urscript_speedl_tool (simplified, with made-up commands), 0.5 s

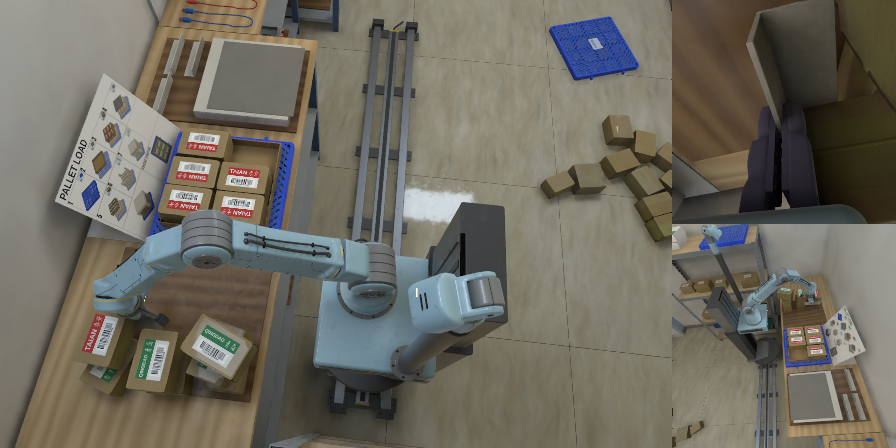R -511 1271 278, -3 100 -2, -19 -3 -98, 2. Base. Camera 1391, 0 92 39, 100 0 0

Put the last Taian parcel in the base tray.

speedl(in_tool([0.000, -0.002, -0.034, -0.13, 0.00, 0.01]), a=5)
rq_move(255)
set_base([0.000, 0.000, 0.000])
